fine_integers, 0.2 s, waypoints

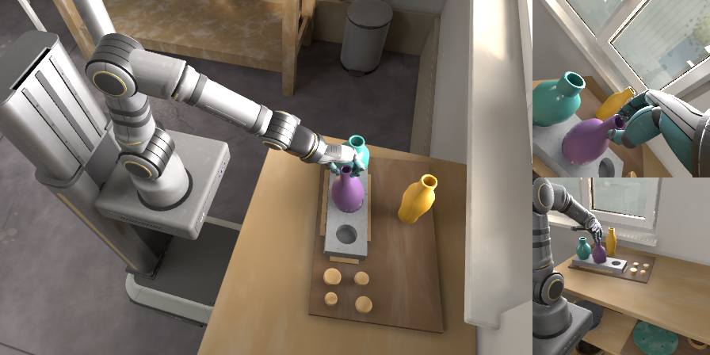R 514 85 180, 27 5 -96, 95 18 27, 20, tips 13 23 104, 17 57 105, 3 54 105. Base. Camera 498 -413 925, -18 50 -85, 96 28 -4
51401,8549,18032,18822,22715,3171,1976,1271,2307,10403,1664,5656,10491,346,5430,10503,0,0,0

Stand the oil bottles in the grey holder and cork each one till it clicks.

53180,8752,17569,19374,23380,1858,501,1512,4849,9410,1654,4043,9915,333,4617,10096,5,-2,0
